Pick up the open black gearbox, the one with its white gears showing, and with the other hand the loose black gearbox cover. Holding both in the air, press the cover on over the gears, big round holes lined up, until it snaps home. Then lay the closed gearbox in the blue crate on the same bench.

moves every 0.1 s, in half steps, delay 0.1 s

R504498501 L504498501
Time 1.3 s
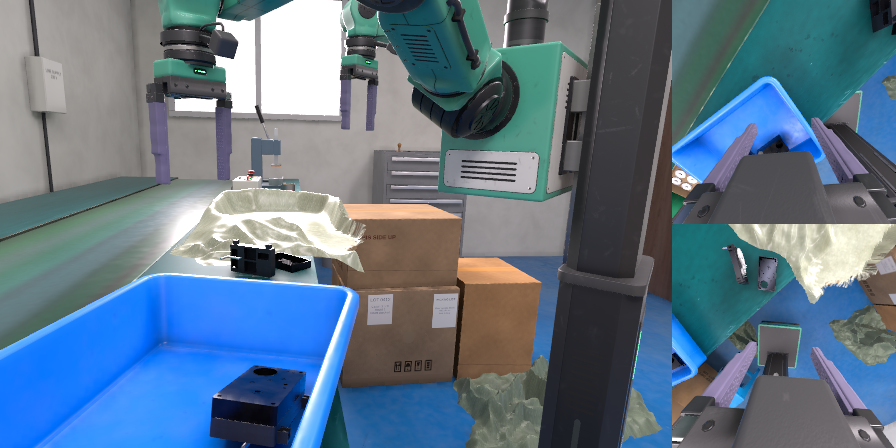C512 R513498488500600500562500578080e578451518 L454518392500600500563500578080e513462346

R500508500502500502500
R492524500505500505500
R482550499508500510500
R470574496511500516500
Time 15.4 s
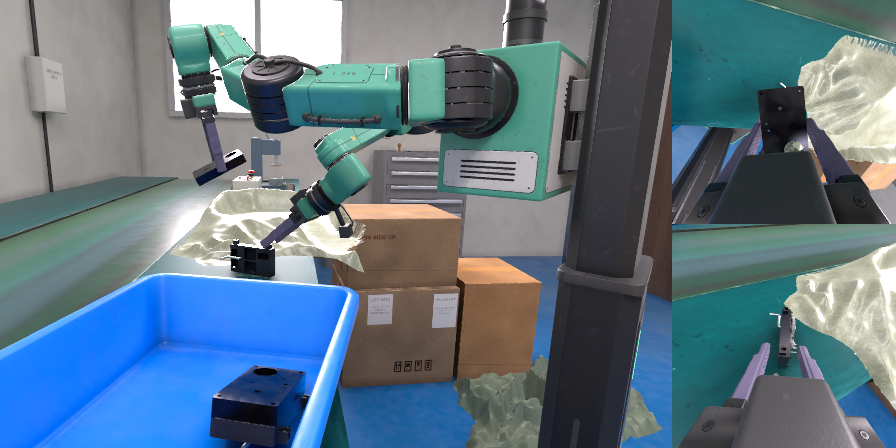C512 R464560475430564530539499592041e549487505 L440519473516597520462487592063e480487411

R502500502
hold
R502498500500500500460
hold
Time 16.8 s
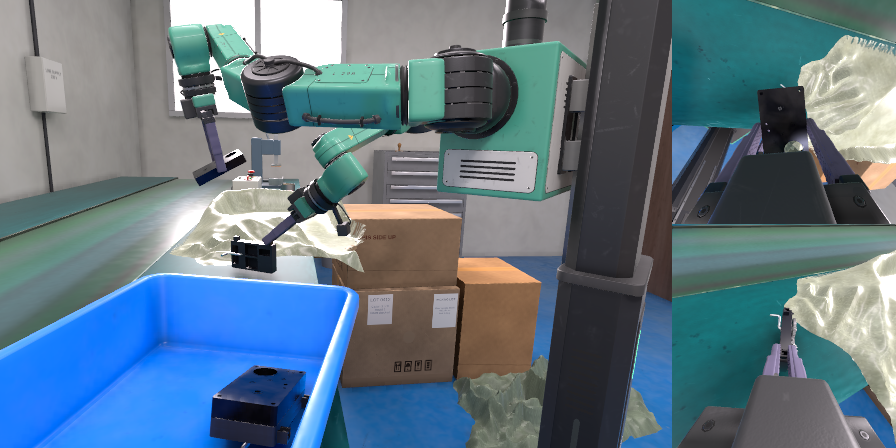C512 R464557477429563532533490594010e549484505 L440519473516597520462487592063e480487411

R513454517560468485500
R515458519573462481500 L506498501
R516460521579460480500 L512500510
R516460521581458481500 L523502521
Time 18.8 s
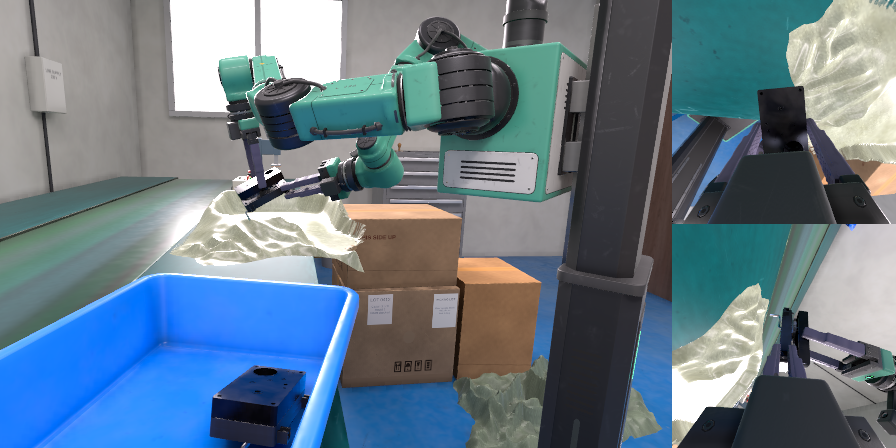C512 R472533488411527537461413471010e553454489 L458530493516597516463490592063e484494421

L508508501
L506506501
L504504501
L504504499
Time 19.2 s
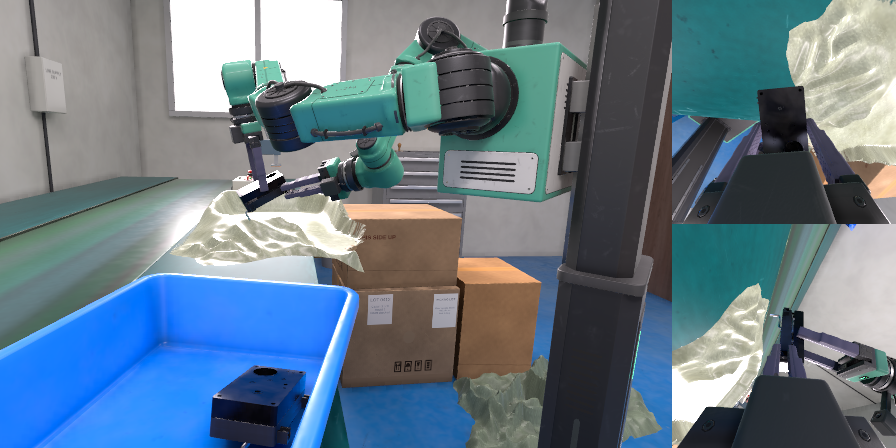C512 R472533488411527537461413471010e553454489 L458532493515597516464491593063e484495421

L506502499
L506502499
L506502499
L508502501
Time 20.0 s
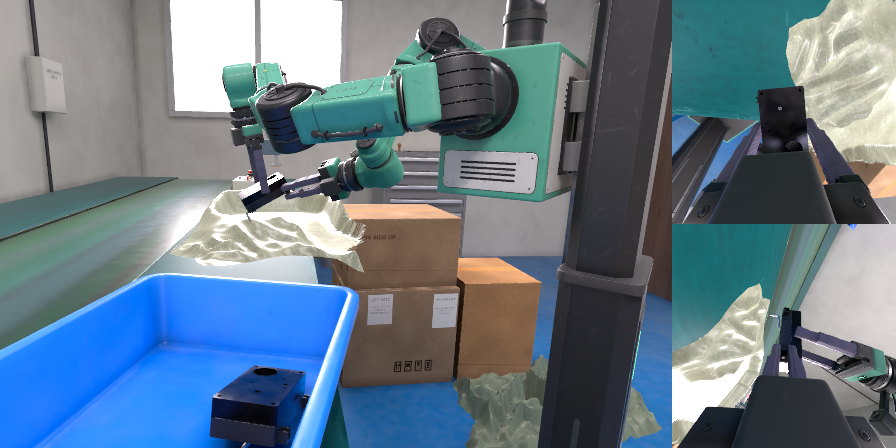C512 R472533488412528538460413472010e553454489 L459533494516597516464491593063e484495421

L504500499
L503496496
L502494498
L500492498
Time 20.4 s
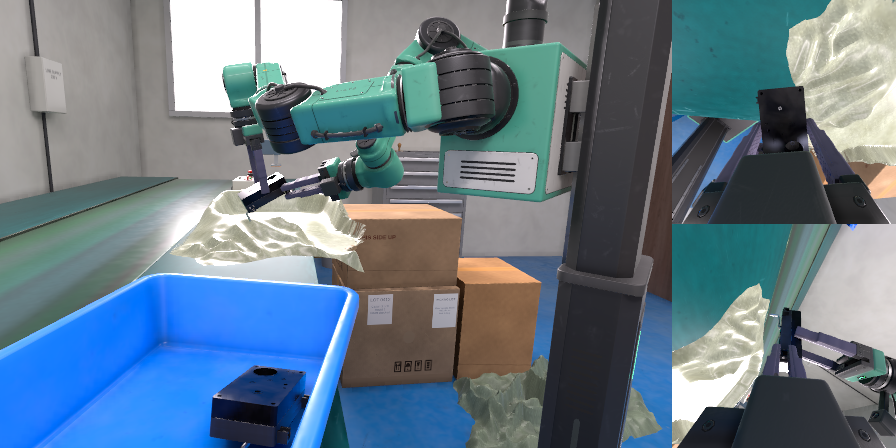C512 R472533488411527537461413471010e553454489 L459532493515597516464490593063e484495420

hold
L502496498498500500500
hold
hold
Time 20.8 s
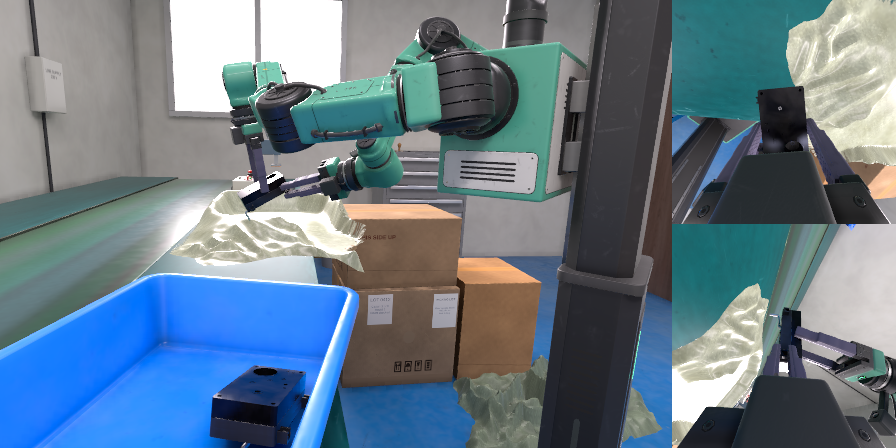C512 R472533488411527537461412471010e553454489 L459532493515598516464491593063e484495421

R504500499500500500516
hold
hold
R502498500
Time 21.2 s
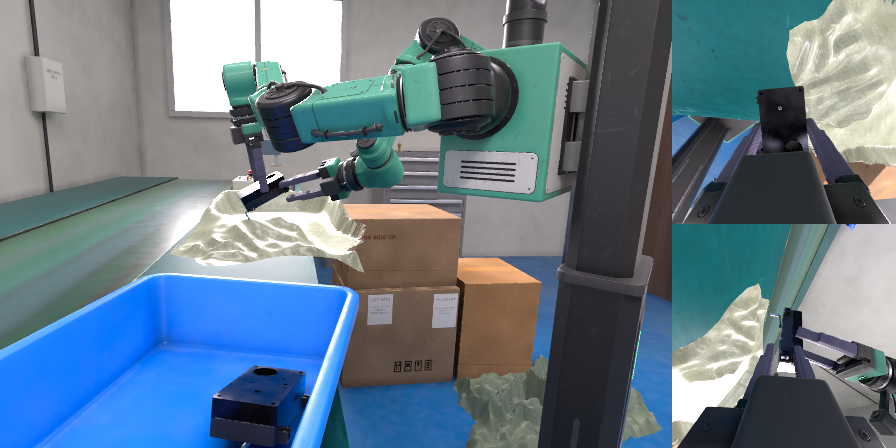C512 R472533488411527537461412471026e553454489 L458532493516598515464491593063e484495421

R504496501
R513494496
R524490490 L502496498
R538486483 L494494499
R546486480 L482490497502504502500
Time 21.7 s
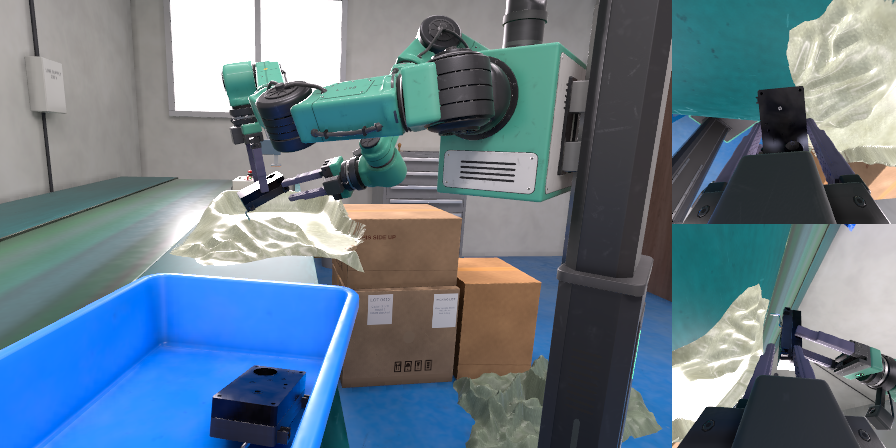C512 R475532486411527537461412471026e554451489 L458532493516598515464491593063e484494422

R542486484 L478488477505514507500
R531490488 L477488451506526511500e481502450
R518494491 L483492417510538514500
L494496391511548516500
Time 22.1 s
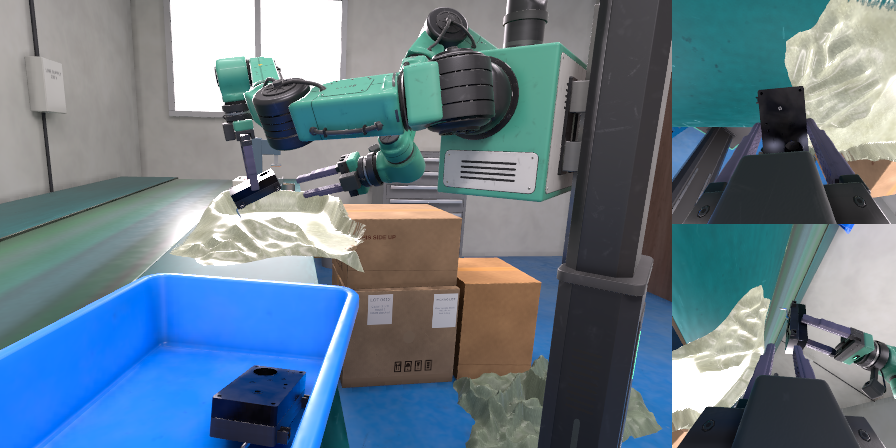C512 R483530483411527537461412471026e555449488 L453530487512598517478486596063e481495411

L503500376511552518500
L506502371508554520500
L508502371508556520500
L510500374510556520500
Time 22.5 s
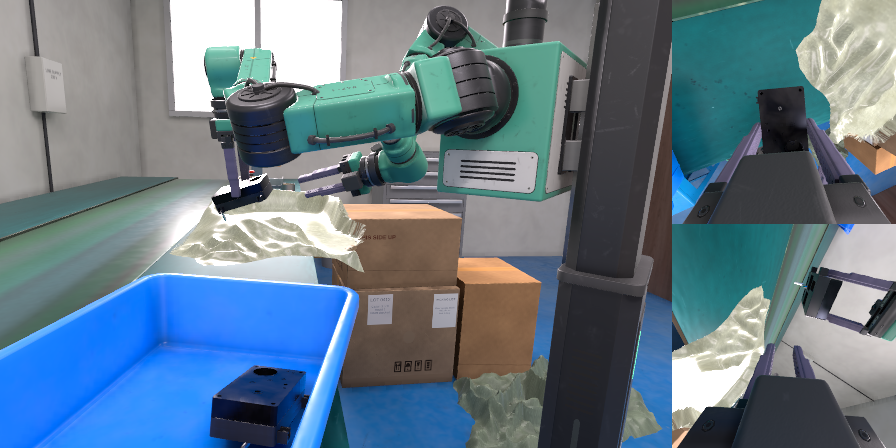C512 R483530483411527537461412471026e555449488 L453530460504597523518477596063e482499380

L510500374511556518500
L508500371511556518500
L508500371510554520500
L510498374510554520500e606404404
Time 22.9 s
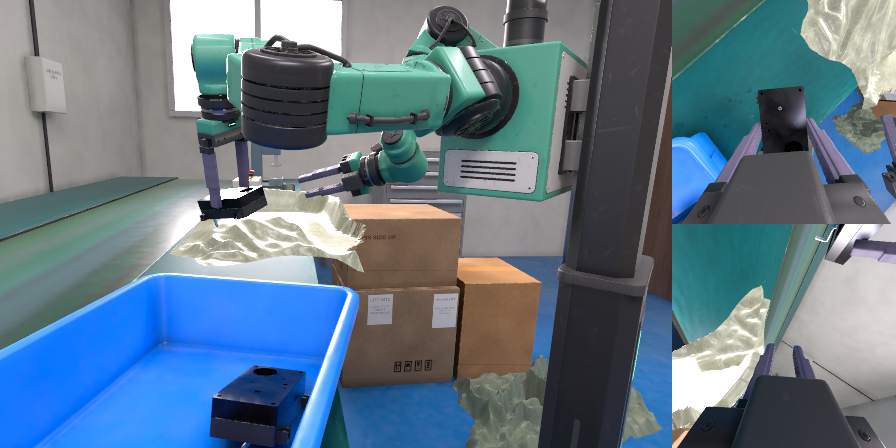C512 R483530483411527537461412471026e555449488 L454531433500595530558475578063e498485351

L510498374510556520500e607424431
L508498373510556520500
L508500373510554520500
L508500371510554522500
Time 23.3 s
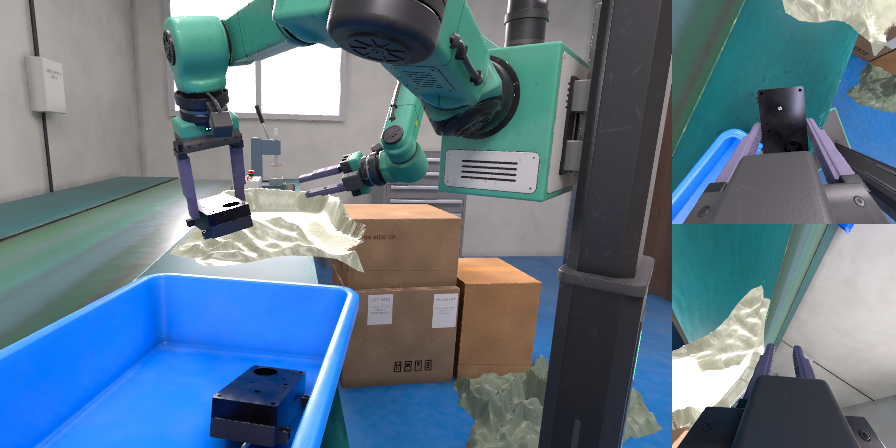C512 R483530483411527537461412471026e555449488 L456532406499592539587482546063e520472339

R502498500 L508498371512554523500
L510500374510554520500
L510510382509552518500
L510524396507546516500
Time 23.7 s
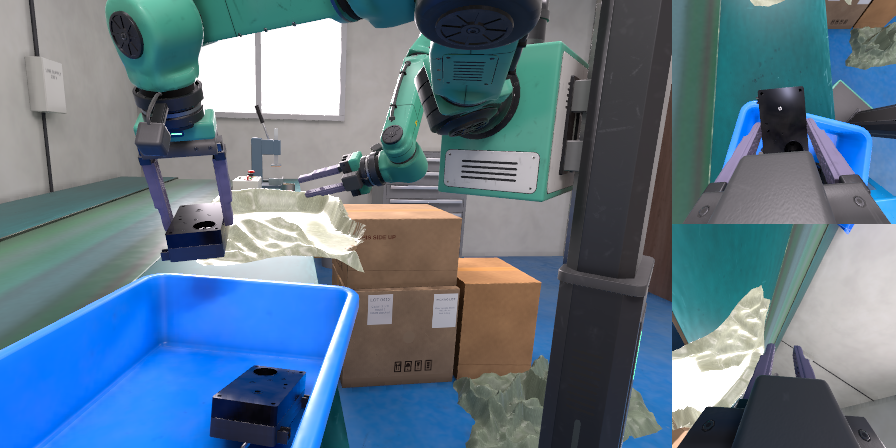C512 R483529483411527537461412471026e556449488 L458532379502588547600495507063e530473336

L507552422506534513500
L505578450504522509500
L503598474501510504500
L502606490
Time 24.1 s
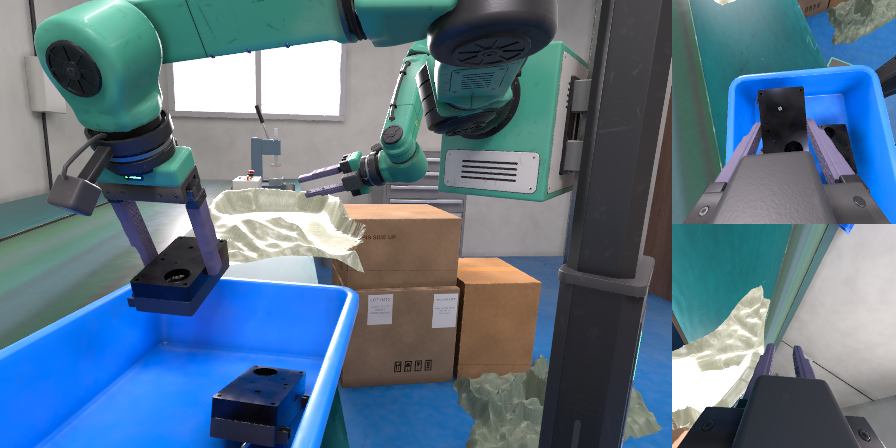C512 R483530483411527537461412471026e556449488 L459545365505586551599503485063e528477335

L502596498498500502500
L502578500
L502552500
L502530500
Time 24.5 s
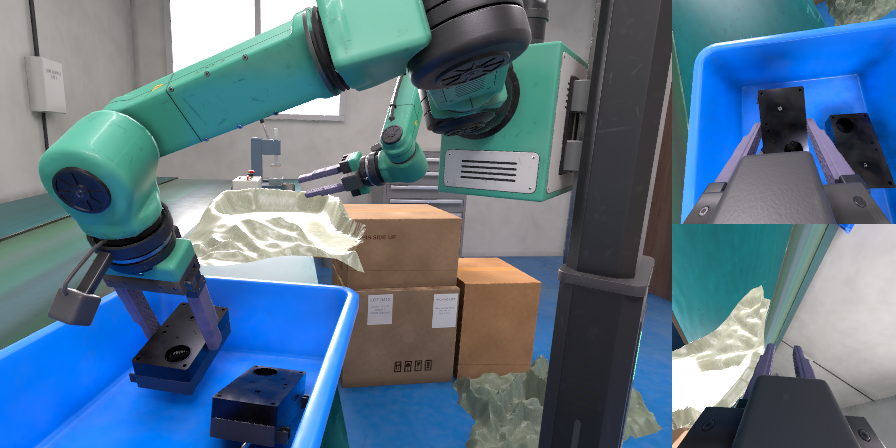C512 R483530483411527537461412471026e556449488 L459565364505586550599503484063e523481336

L504516501
L504508501
L502502500
hold
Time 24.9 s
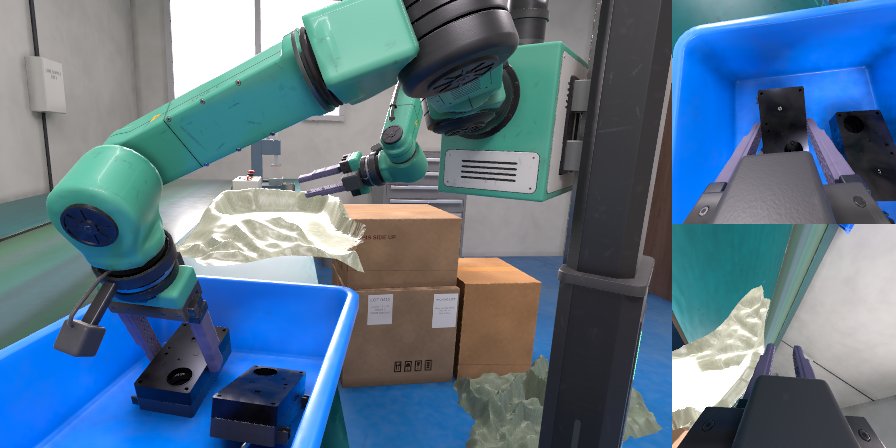C512 R483529483411527537461412471026e556449488 L459568364505587550599503484063e522481337

hold
L502500500500500500517
hold
hold
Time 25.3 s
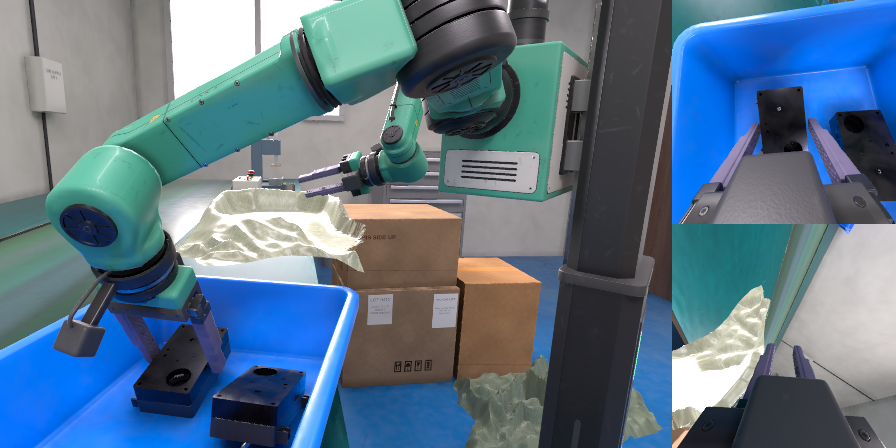C512 R483530483411527537461412471026e556449488 L459569364505587549599503484080e521481337

hold
L502492498
L503484494
L501470492
L502450490
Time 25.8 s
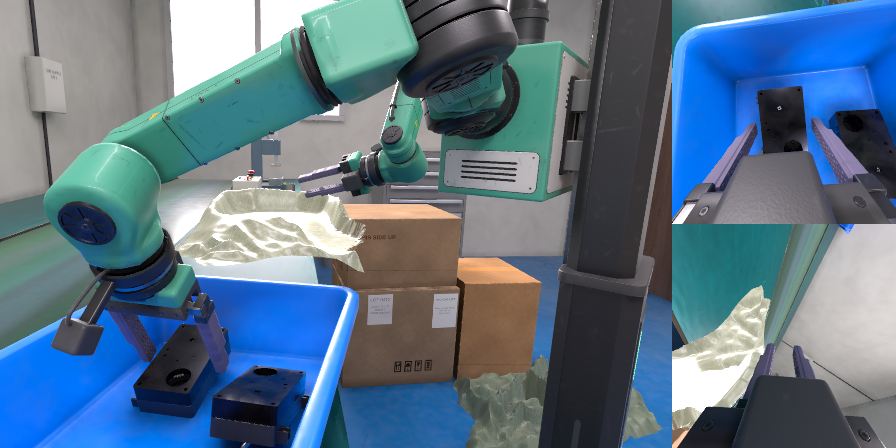C512 R483530483411527537461412471026e556449488 L459567363505587550599503484080e523480336

L503430494
L504410501
L503404507
L502408509
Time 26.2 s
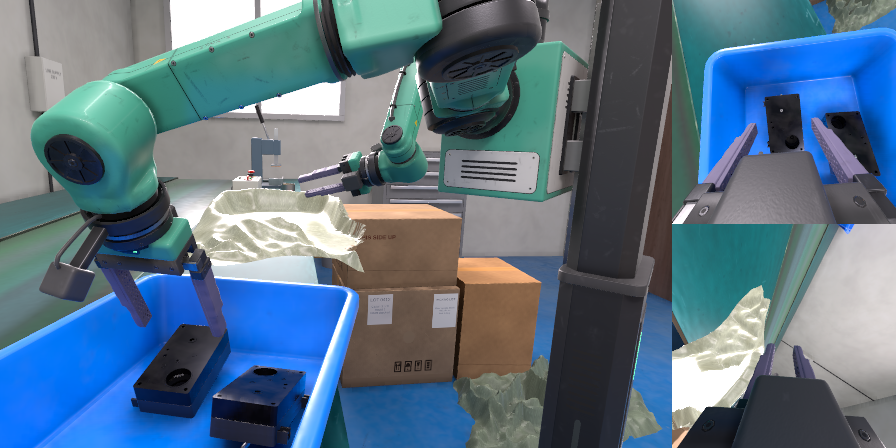C512 R483529483411527537461412471026e555449488 L459551363505587549599503485080e528477335

L504424509
L503446507
L503468507
hold
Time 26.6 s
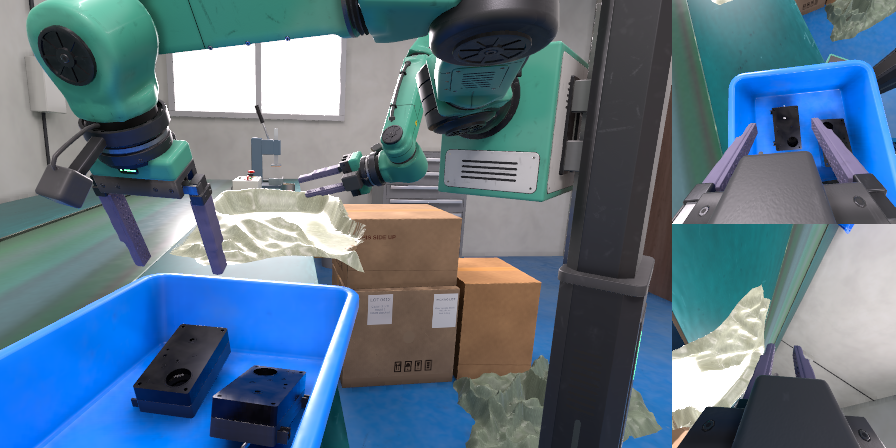C512 R483530483411527537461412471026e555449488 L459537364505587549599503484080e530475335

L502494502
hold
L502498500
hold
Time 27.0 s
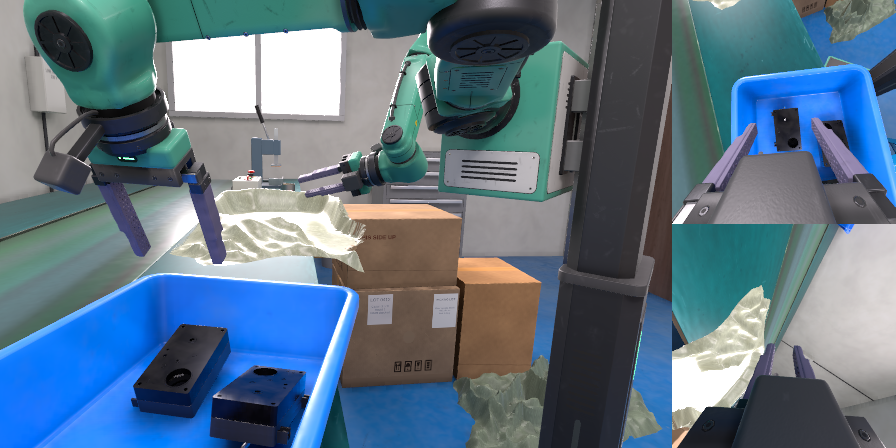C512 R483530483411527537461412471026e556449488 L459536364505587550599503484080e530475335

hold
hold
hold
hold
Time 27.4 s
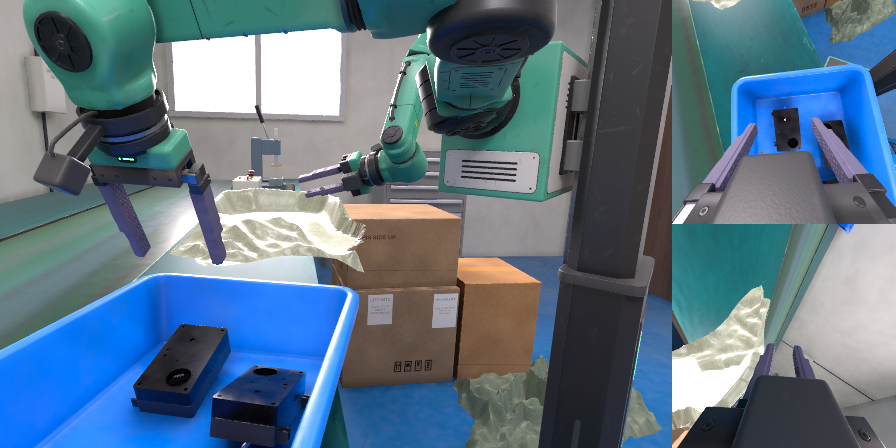C512 R483530483411527537461412471026e556449488 L459536364505587550599503484080e530475335

hold
hold
hold
hold
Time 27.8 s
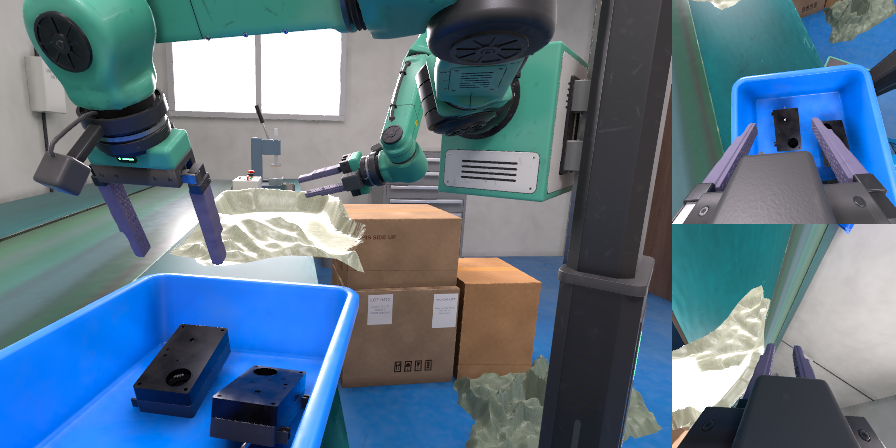C512 R483530483411527537461412471026e556449488 L459536364505587550599503484080e530475335

done
